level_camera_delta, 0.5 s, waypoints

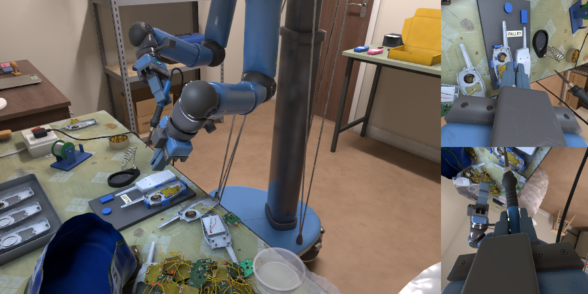R -163 319 851, 35 67 -66, 39 53 75, 21. L -153 411 653, -50 83 24, -34 -45 83, 6. Base. Camera 552, 0 49 87, 100 0 0

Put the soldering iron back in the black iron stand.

R479519534504499522493 L500500500500500500502 B500500500
